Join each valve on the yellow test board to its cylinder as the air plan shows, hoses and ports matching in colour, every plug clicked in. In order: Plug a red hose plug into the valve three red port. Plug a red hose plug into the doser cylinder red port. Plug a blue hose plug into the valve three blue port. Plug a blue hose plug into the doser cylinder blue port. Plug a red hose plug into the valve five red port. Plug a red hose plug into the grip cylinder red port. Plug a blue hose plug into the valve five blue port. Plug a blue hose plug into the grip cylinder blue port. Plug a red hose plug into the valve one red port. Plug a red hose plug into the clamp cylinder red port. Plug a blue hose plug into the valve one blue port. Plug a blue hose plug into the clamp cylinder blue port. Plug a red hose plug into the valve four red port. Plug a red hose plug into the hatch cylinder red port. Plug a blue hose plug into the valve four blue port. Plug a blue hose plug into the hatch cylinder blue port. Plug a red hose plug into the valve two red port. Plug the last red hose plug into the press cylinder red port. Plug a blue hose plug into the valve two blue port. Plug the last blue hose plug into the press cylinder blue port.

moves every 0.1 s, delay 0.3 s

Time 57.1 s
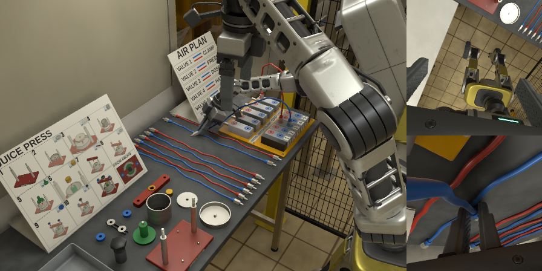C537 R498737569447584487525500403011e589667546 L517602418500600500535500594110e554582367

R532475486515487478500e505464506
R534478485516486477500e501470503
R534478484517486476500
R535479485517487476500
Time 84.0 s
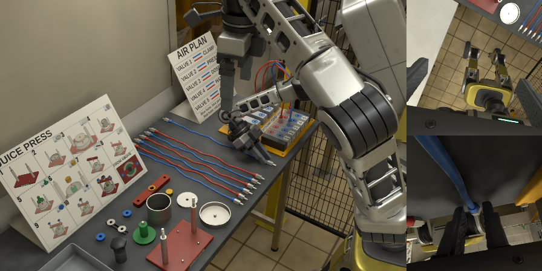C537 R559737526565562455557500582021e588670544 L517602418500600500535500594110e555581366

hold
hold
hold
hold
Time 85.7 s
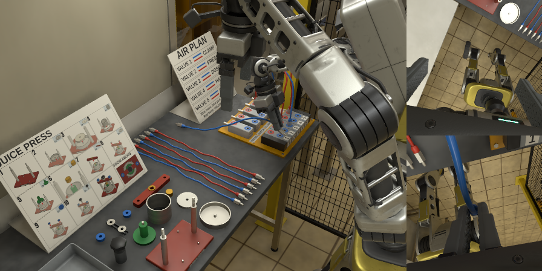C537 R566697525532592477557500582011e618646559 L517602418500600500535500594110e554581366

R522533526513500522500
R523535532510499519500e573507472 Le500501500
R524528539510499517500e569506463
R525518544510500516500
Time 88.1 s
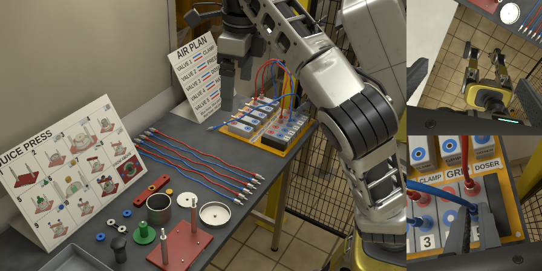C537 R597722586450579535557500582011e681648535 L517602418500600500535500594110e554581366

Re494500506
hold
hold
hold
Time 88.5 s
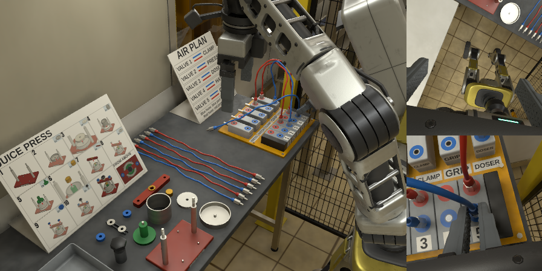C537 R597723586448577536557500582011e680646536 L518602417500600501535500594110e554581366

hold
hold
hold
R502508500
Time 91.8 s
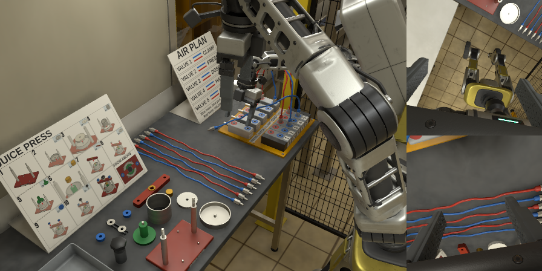C537 R531707547479596483576505435075e614655558 L517602418500600500535500594110e554581366

R483514535495538510500
R484513532495535510500
R491508521497521506500
R498502509500507502500
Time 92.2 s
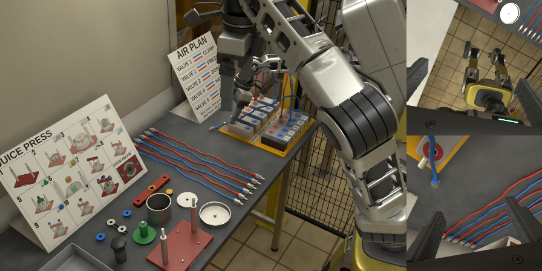C537 R522712561459591492528504404075e616657558 L517602418500600500535500594110e554581366

R501500503501501501500
hold
hold
R496511506501497497460
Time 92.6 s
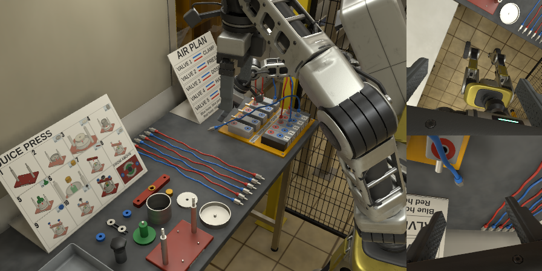C537 R517715570450587502495499400075e616659557 L517602418500600500535500594110e554581366

R491522511500494494460
R490527511500493493463
R492525511500494494500
R497524507500496496500
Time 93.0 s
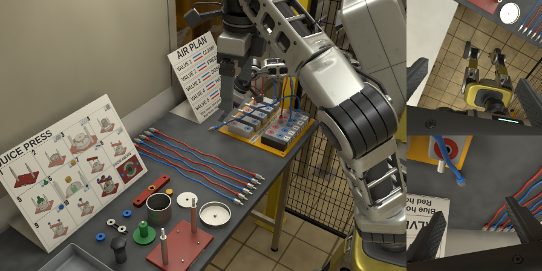C537 R517717571451587502496500400063e614659557 L518602418500600500535500594110e554581366

R501522503
R503519501
R502514500
R501509500
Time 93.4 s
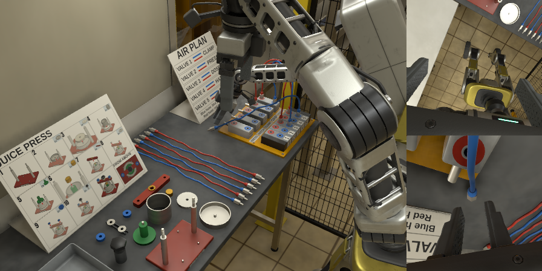C537 R514728575459591497505499400026e603664553 L517602418500600500535500594110e554581366

R501505500
hold
R500501500
hold
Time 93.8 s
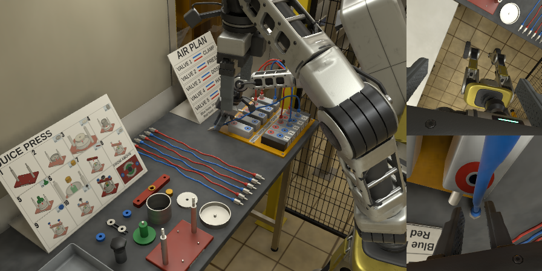C537 R515735575459591498505500400026e603667553 L517602418500600500535500594110e554581366

R500500500500500500473
hold
hold
hold
hold
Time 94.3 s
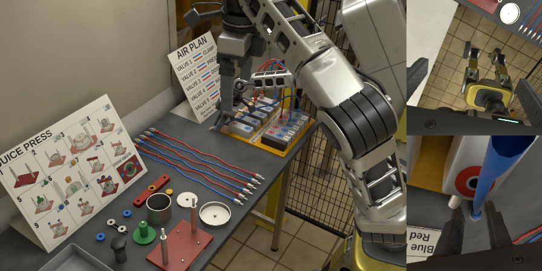C537 R515736575459591498505500400014e603667552 L517602418500600500535500594110e554581366

hold
R501486500501499499500
R504472499502497497500
R513467496506491490500
R522471492510485482500
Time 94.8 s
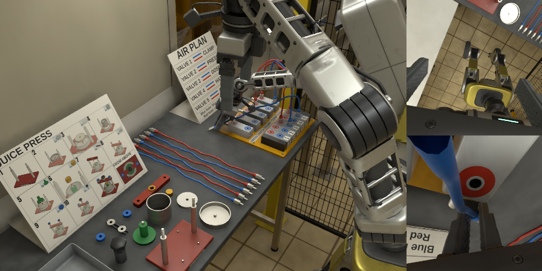C537 R515735575460591498505500400012e603667552 L517602418500600500535500594110e554581366

R526475490513482478500
R528478490513481477500
R529479491513481476500
R529480492514481476500
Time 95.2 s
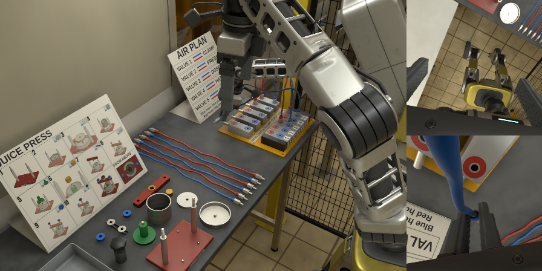C537 R522722573477597503522509403012e604660555 L517602418500600500535500594110e554581366

R530481495514480476500
R533484502513481477500
R537491515511483479500
R539497528509486482500
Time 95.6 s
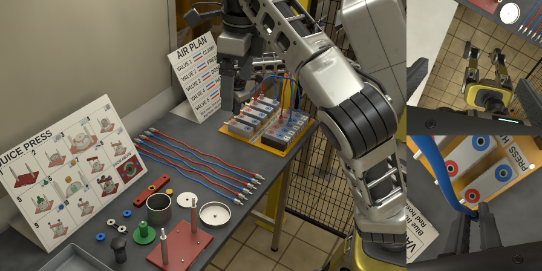C537 R534713569507597522553515416012e602653555 L517602418500600500535500594110e554581366

R538502535508489486500e520495506
R536504538507491489500
R534505538506492491500
R532506537505493492500
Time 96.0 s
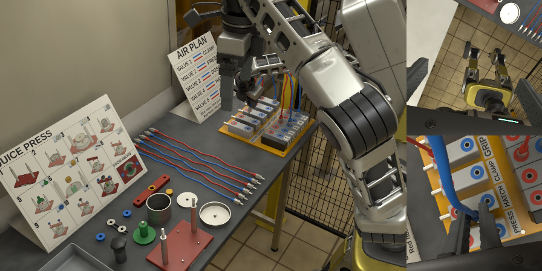C537 R550709578527587541574508434012e606650556 L517602418500600500535500594110e554581366

R526508533503496495500
R521510527501498498500
R512513516
R504516506
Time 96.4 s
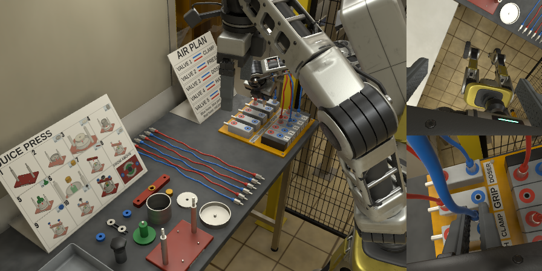C537 R565712594533579551582503443012e615650558 L517602418500600500535500594110e554581366

R500515501
R500513499
R500507499
R500504500500500500500
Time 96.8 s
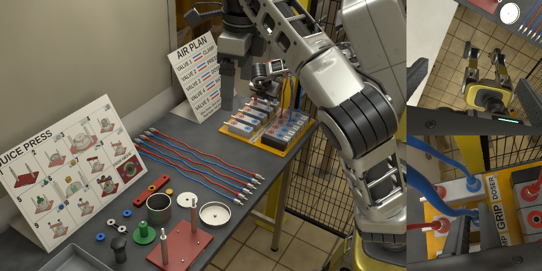C537 R569718600533579552583502444012e619651559 L517602418500600500535500594110e554581366

hold
R500503500
hold
hold
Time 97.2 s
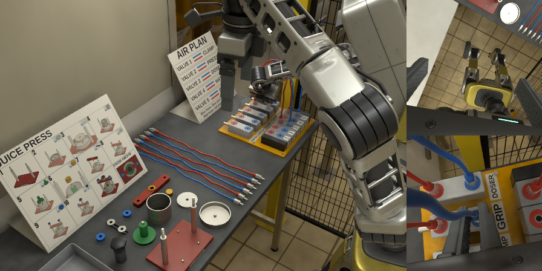C537 R569720600533578552583502444012e618652558 L518602418500600500535500594110e554581366

R500508500
R500513500
R500515500
R500518501
hold
R500512501
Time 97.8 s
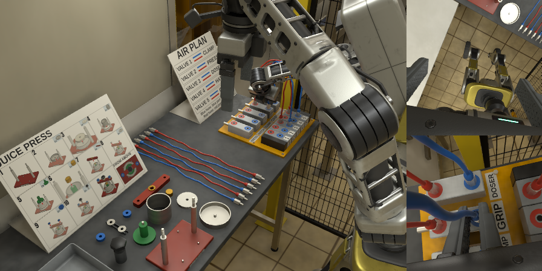C537 R569721600534578553583503444012e617653558 L518602417500600500535500594110e554581366

hold
hold
hold
R500506501
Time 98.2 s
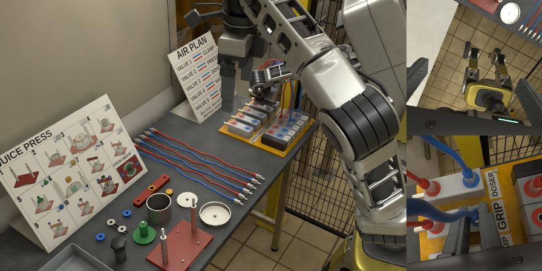C537 R569723600534578553583503444013e616654558 L518602417500600501535500594110e554581366

R500503501498499500510
R500502500499500500509
hold
R500499500
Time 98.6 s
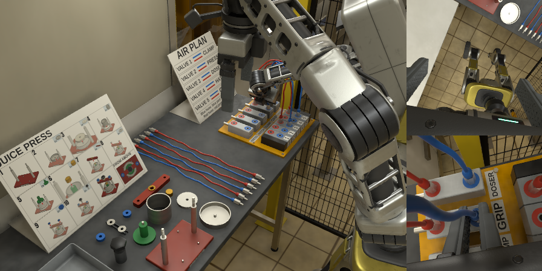C537 R569723600534578553583502444012e616654558 L518602417500600500535500594110e554581366

R498497498
R491488487499499501500
R483480474498499501500
R475479465495497502500
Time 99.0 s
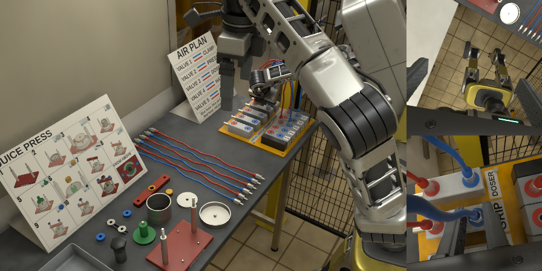C537 R569723600534578552583502444021e616654558 L517602418500600500535500594110e554581366

R469483460490494504500
R465488458486491506500e487493498
R463491457484489507500e487493498
R463491456484489507500
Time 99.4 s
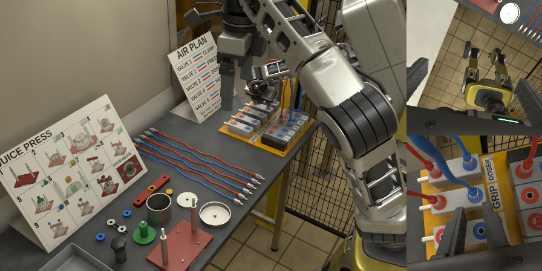C537 R562716590531581550584502446021e614652558 L517602418500600500535500594110e554581366

R464492455483489506500
R466494453481487505500
R470498451479484502500
R477502448478480498500
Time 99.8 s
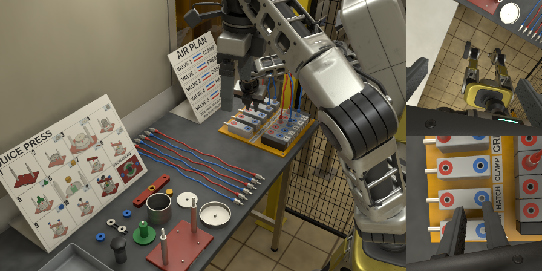C537 R547712571516593534591499459021e609649557 L517602418500600500535500594110e554581366

R483506445477476495500
R488508444476474493500
R490509445475473492500
R491510445475473492500
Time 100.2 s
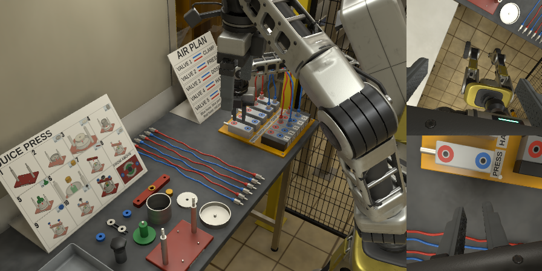C537 R533710550509599507598493484021e600650554 L517602418500600500535500594110e554581366

R491511444476473492500
R491510444476472492500
R491510445476472492500
R492510448477474492500
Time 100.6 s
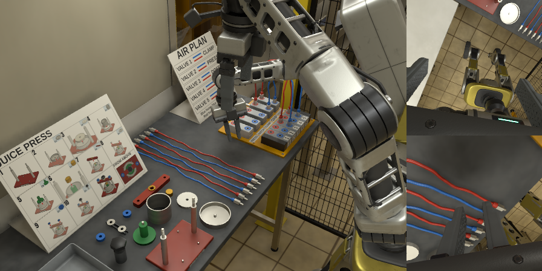C537 R529714525523594476594484528021e587656547 L517602418500600500535500594110e554581366

R492511452479476493500
R494517465484483495500
R497524479491490497500
R499519492496495499500
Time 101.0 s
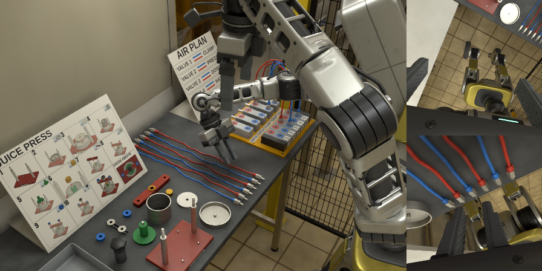C537 R525718501548578460572491569021e569664529 L517602418500600500535500594110e554581366

hold
hold
R500501501
hold
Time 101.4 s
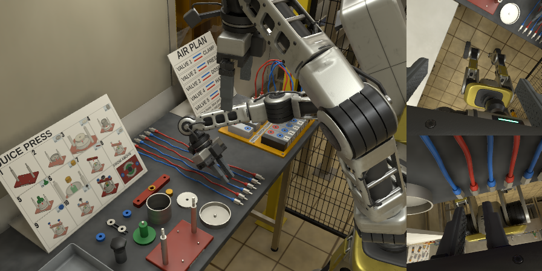C537 R523726490560567457558500582021e559669509 L517602418500600500535500594110e554581366

hold
R505506497501502500500
R512513492500503500500
R516517490500504500500
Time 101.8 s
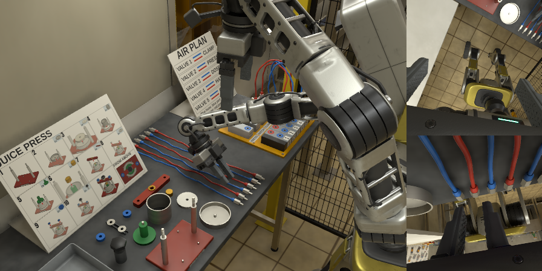C537 R523727490560568457558500582021e559670509 L517602418500600500535500594110e554581366

R516517490500504500500
R511515492
R506513496
R503510498
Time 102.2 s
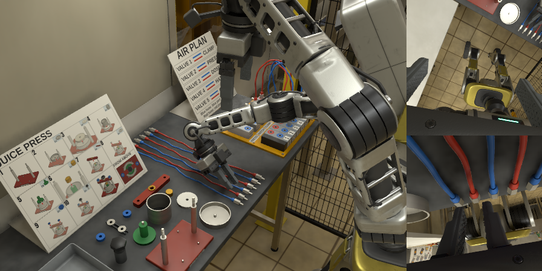C537 R527731488558568456561500579021e564673517 L517602418500600500535500594110e554581366

R502507499
R500503499
hold
hold
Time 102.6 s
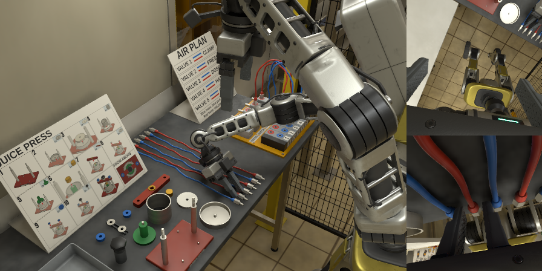C537 R531737485557568454562500578021e567677519 L517602418500600500535500594110e554581366

R501501501500500500478
hold
hold
hold
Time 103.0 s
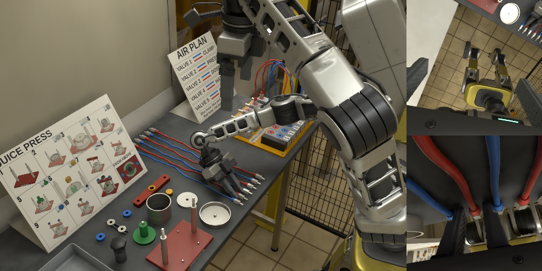C537 R531738485557568454562500578022e567677519 L517602418500600500535500594110e554581366

R500501500
hold
R500501500
hold
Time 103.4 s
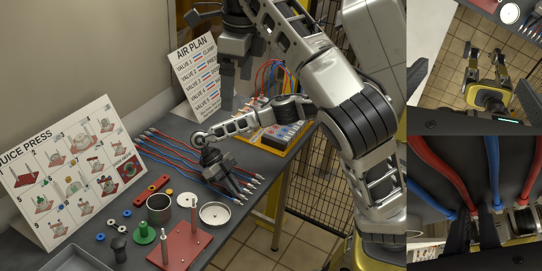C537 R531738485557568454562500578011e567677519 L517602418500600500535500594110e554581366

hold
R501487500501500501500
R502474501502500502500
R505467504504500506500e512479531
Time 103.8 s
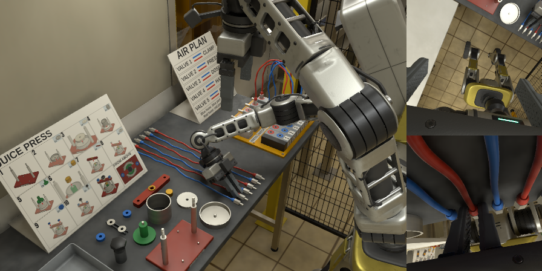C537 R531738485558568454562500578011e567677519 L517602418500600500535500594110e554581366

R511466506507499510500e518476537
R515465508510498513500
R518463509512498516500
R521461511513498518500
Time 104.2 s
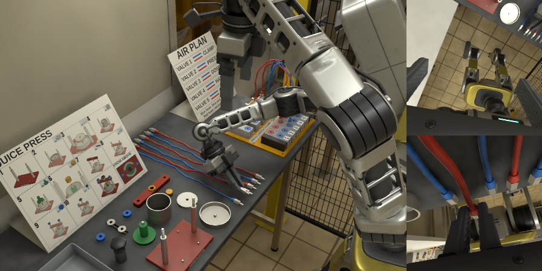C537 R532729486554572457562500578011e570672527 L517602418500600500535500594110e554581366

R526463518515497521500
R531467525517497522500
R535477534516498521500
R537488541515499520500
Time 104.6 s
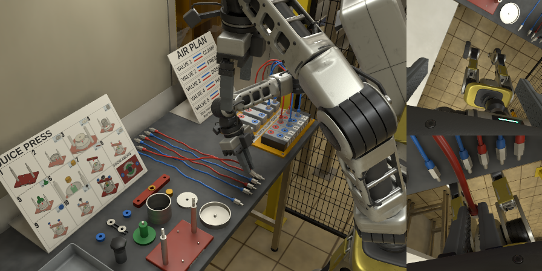C537 R540713490535589473560500580011e582660543 L517602418500600500535500594110e554581366

R537499545513499518500
R536505546512499516500
R535507547509500512500
R534508547506500509500
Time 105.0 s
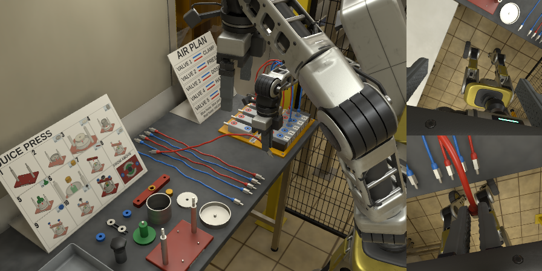C537 R554702504504600497558500581011e605651556 L517602418500600500535500594110e554581366

R529510549503499511500
R524511550503498515500
R514513551509499522500e571485467
R504514549515500527500e554490468
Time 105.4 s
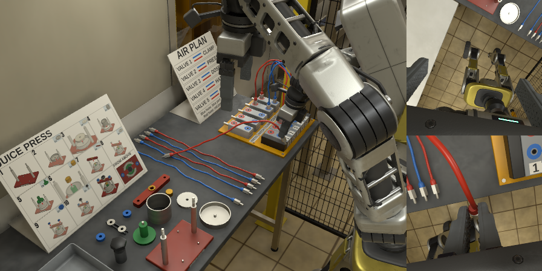C537 R570705525484598510557501582011e639649558 L517602418500600500535500594110e554581366

R493512540519502523500
R484509531519505515500
R476507524512504508500
R475508519505502503500
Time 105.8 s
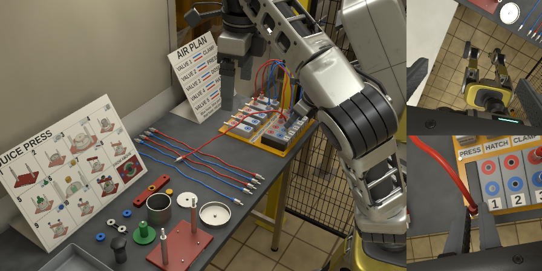C537 R576711546455586522554507584011e670643545 L518602418500600500535500594110e554582366

R483511511501501501500
R493515504
R499515501
R500512500
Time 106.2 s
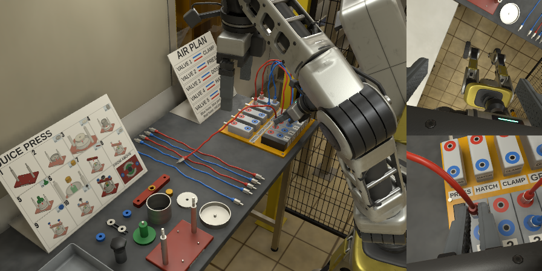C537 R568715558445574539557500582011e663646549 L517602418500600500535500594110e554582367

R501508500
hold
hold
hold
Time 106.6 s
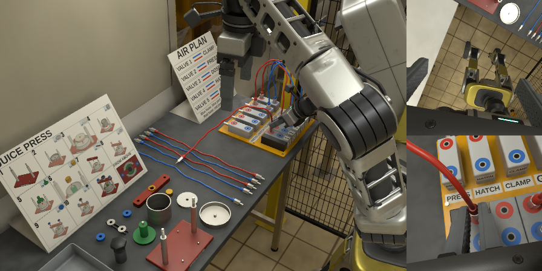C537 R566721559444573539558500582011e659647551 L517602418500600500535500594110e554582367

hold
R501508500
R501512500e497507501 Le500499500
R503513502e502512499 Le500498500
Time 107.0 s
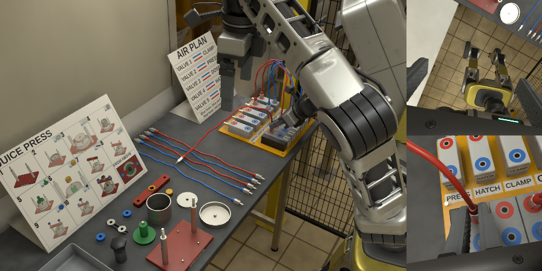C537 R566721559444573540557500582011e659647551 L517602418500600500535500594110e554582367

R504515502499501498500e505515496
R503517501498501497500e504517497
R501514500e499513499
Re497505501
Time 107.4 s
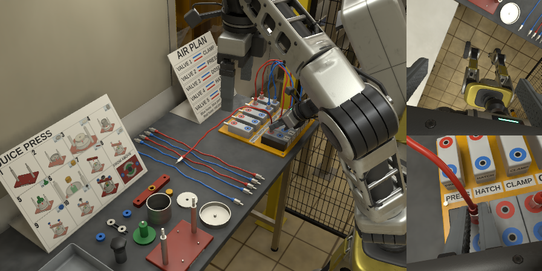C537 R566722559443572540557500582011e660650551 L518602417500600500535500594110e554581366

R502514500497500497500
hold
hold
R502508500
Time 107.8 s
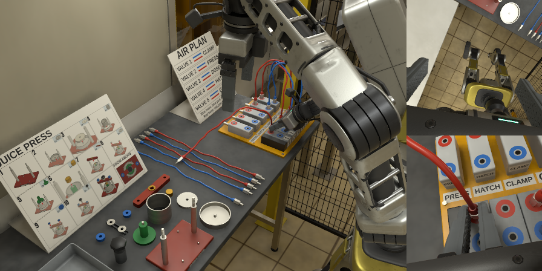C537 R566723559443571541558499582011e662656549 L518602417500600500535500594110e555581366

R502503500497500497515
R501502500e498495502
hold
hold
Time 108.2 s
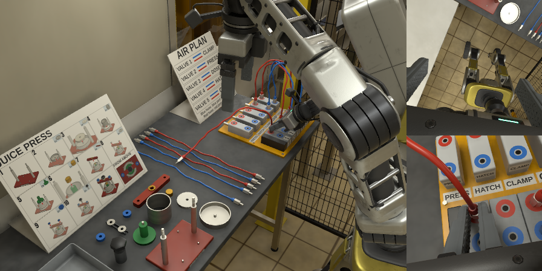C537 R566723559443572540558500582011e663656549 L518602417500600500535500594110e555581366

R502498498
R513490491e517500490
R525481482499499500500e532495480
R531477478493496499500e541489471
